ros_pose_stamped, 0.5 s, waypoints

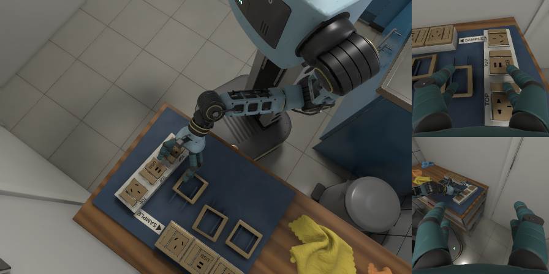R 358 -300 408, 52 70 -49, 82 -57 5, 112, tips 19 -66 131, 19 66 131, -19 66 131, -19 -66 131. L 441 162 83, 71 30 -64, 33 -94 -7, 87, tips 19 52 131, 19 -51 131, -19 -51 131, -19 52 132. Base. Camera 463 343 987, -15 -23 -96, -86 51 2
right_pose: {position: {x: 0.3584, y: -0.2998, z: 0.4082}, orientation: {x: -0.757, y: -0.412, z: -0.460, w: 0.214}}
right_gripper: {position: 0.1117}
right_thumb: {thumb_x: 0.0186, thumb_y: -0.0658, thumb_z: 0.1312}
right_index: {index_x: 0.0186, index_y: 0.0657, index_z: 0.1312}
right_middle: {middle_x: -0.0186, middle_y: 0.0657, middle_z: 0.1312}
right_ring: {ring_x: -0.0186, ring_y: -0.0657, ring_z: 0.1312}
left_pose: {position: {x: 0.4415, y: 0.1622, z: 0.0825}, orientation: {x: -0.895, y: -0.136, z: -0.413, w: 0.103}}
left_gripper: {position: 0.0865}
left_thumb: {thumb_x: 0.0186, thumb_y: 0.0519, thumb_z: 0.1314}
left_index: {index_x: 0.0186, index_y: -0.0508, index_z: 0.1314}
left_middle: {middle_x: -0.0186, middle_y: -0.0511, middle_z: 0.1314}
left_ring: {ring_x: -0.0186, ring_y: 0.0516, ring_z: 0.1315}
base: {forward: 0.0000, left: 0.0000, turn_left: 0.000}

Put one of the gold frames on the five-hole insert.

right_pose: {position: {x: 0.3584, y: -0.2999, z: 0.4087}, orientation: {x: -0.757, y: -0.412, z: -0.460, w: 0.215}}
left_pose: {position: {x: 0.4418, y: 0.2311, z: 0.0852}, orientation: {x: -0.859, y: -0.170, z: -0.474, w: 0.096}}
left_gripper: {position: 0.0983}
left_thumb: {thumb_x: 0.0186, thumb_y: 0.0569, thumb_z: 0.1311}
left_index: {index_x: 0.0186, index_y: -0.0577, index_z: 0.1310}
left_middle: {middle_x: -0.0186, middle_y: -0.0576, middle_z: 0.1311}
left_ring: {ring_x: -0.0186, ring_y: 0.0584, ring_z: 0.1313}
base: {forward: -0.0001, left: -0.0001, turn_left: 0.000}
